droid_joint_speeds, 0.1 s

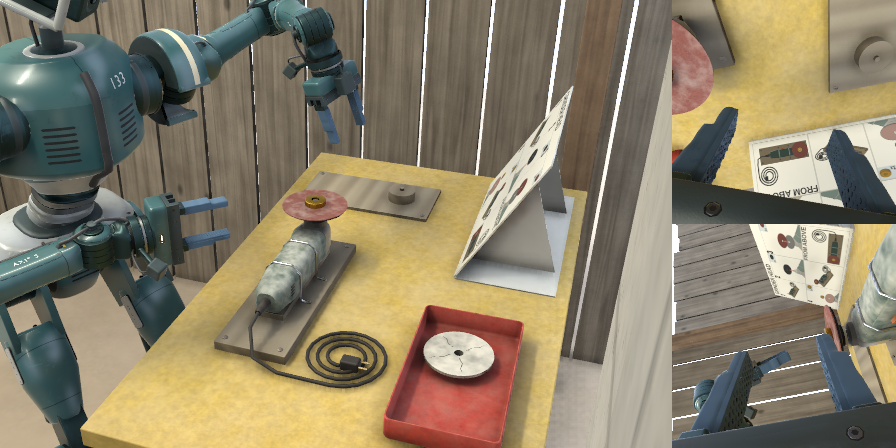R joints 57 41 -85 128 -23 -16 -8, 365 79 198, 34 94 -1, 0 0 -100, 50. L joints 58 107 -40 131 -87 91 -149, 311 439 239, 24 19 -95, -7 98 17, 70. Torso joints 360. Base. Camera 1330 -626 858, -61 62 -49, 71 70 0

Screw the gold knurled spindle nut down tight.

done
